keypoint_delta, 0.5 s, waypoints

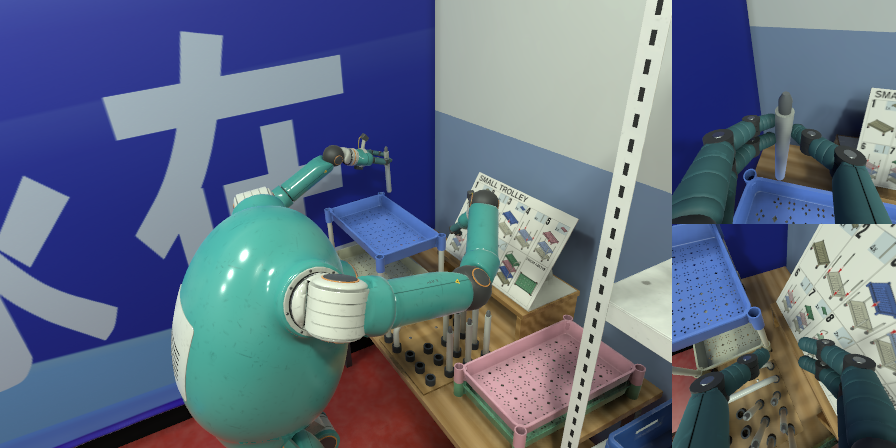R 323 739 1242, 2 73 68, 100 -5 3, 31, tips 0 -25 145, 12 24 147, -12 24 147. L 118 637 1633, 78 33 53, 56 2 -83, 13, tips 0 15 145, 12 -15 146, -12 -15 146. Base. Camera 1660, -5 48 88, 99 10 0

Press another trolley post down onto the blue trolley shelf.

R500499500505500500496500499t500500500i500500500m500500500 L494509547476501537485503512t500490496i500508497m500508497 B500500500
